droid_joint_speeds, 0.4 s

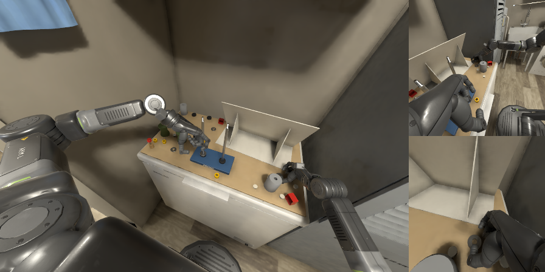R joints 22 29 -26 91 36 -53 43, 541 -172 875, 8 49 -87, 99 -16 0, 25, tips 16 19 106, 16 75 108, 6 44 75, -10 40 66, -21 39 59. L joints 71 72 -73 114 118 -59 -8, 352 194 1074, -38 -32 -87, -65 76 0, 26, tips 16 -19 107, 16 -75 108, 6 -44 74, -10 -40 66, -22 -39 59. Torso joints 384. Base. Head 23 44. Camera 67 34 1480, 66 29 -70, 40 -92 0

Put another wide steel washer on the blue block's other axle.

[-0.02, -0.02, 0.00, 0.01, -0.03, 0.00, 0.04, 0.74, 0.000, 0.000, 0.000, 0.000, 0.000, 0.000, 0.000, 0.000, 0.000, 0.000, 0.000, 0.000, 0.000, 0.000, 0.000, 0.00, 0.00, 0.00, 0.00, 0.00, 0.00, 0.00, 0.73, 0.000, 0.000, 0.000, 0.000, 0.000, 0.000, 0.000, 0.000, 0.000, 0.000, 0.000, 0.000, 0.000, 0.000, 0.000, 0.000, 0.000, 0.000, 0.000, 0.00, 0.00]
